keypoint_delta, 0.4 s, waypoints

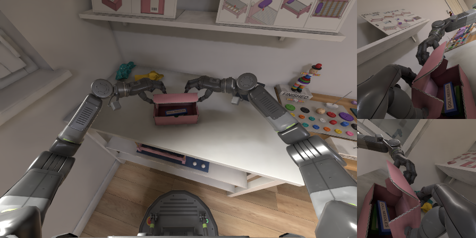R 67 385 436, -56 81 15, -76 -58 28, 52, tips 16 14 124, 24 81 126, 6 80 125, -10 40 66, -21 39 60. L -93 385 426, 55 81 21, -72 58 -37, 52, tips 16 -14 125, 24 -81 125, 6 -81 125, -10 -40 66, -22 -39 60. Base. Head 0 46. Camera 514, 0 79 61, 100 0 0

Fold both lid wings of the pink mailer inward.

R502520477497492539504492523t499502501i499498499m500500501r500500500l500500500 L500520476499492540493492524t499498499i500502501r500500500l500500500 B500500500
